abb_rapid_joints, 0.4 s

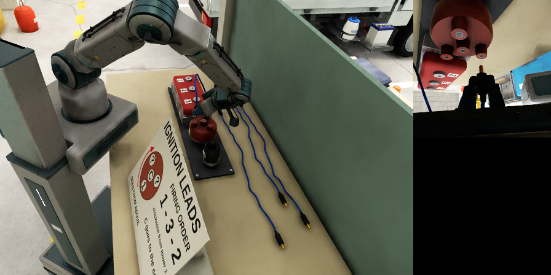R joints 99 48 37 106 0 68 -139, 259 -323 168, 16 67 -72, -97 24 0, 16. Torso joints 615. Base. Camera -521 -678 839, 68 27 -68, 43 -90 7
MoveAbsJ [98.6,48.3,37.1,106.0,-0.1,68.2,-139.1], vmax, fine, tool0;
g_MoveTo 15.6;
Set_torso [615.4];
Set_base [0.0,0.0,0.0];

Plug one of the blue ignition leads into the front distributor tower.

MoveAbsJ [98.3,49.7,36.7,105.6,-0.4,68.1,-139.4], vmax, fine, tool0;
g_MoveTo 0.1;
Set_base [0.2,0.0,0.0];
